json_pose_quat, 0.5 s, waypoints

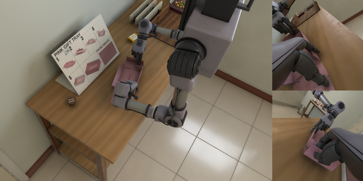R 334 -154 61, -3 23 -97, -13 96 23, 0, tips 15 43 122, 21 54 124, 5 54 124, -12 41 58, -27 38 52. L 276 76 17, -5 -4 -100, 2 100 -4, 86, tips 14 4 125, 25 -94 128, 5 -100 123, -11 -41 60, -27 -39 54. Base. Camera 10 874 1292, 17 -54 -82, -92 -40 7
{"right": {"position": [0.334, -0.154, 0.061], "rotation": [0.008, 0.068, -0.991, -0.118], "gripper": 0.000, "thumb": [0.015, 0.043, 0.122], "index": [0.021, 0.054, 0.124], "middle": [0.005, 0.054, 0.124], "ring": [-0.012, 0.041, 0.058], "little": [-0.027, 0.038, 0.052]}, "left": {"position": [0.276, 0.076, 0.017], "rotation": [0.023, -0.008, -1.000, 0.019], "gripper": 0.086, "thumb": [0.014, 0.004, 0.125], "index": [0.025, -0.094, 0.128], "middle": [0.005, -0.100, 0.123], "ring": [-0.011, -0.041, 0.060], "little": [-0.027, -0.039, 0.054]}, "base": [0.000, 0.000, 0.000]}

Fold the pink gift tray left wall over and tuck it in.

{"right": {"position": [0.329, -0.116, 0.082], "rotation": [0.003, 0.068, -0.996, -0.048], "thumb": [0.015, 0.047, 0.120], "index": [0.021, 0.052, 0.123], "middle": [0.005, 0.051, 0.123], "ring": [-0.012, 0.042, 0.057], "little": [-0.027, 0.039, 0.052]}, "left": {"position": [0.276, 0.077, 0.007], "rotation": [0.039, -0.005, -0.999, 0.000], "gripper": 0.088, "thumb": [0.015, 0.005, 0.125], "index": [0.026, -0.099, 0.126], "middle": [0.005, -0.100, 0.125], "ring": [-0.011, -0.041, 0.063], "little": [-0.027, -0.038, 0.057]}}
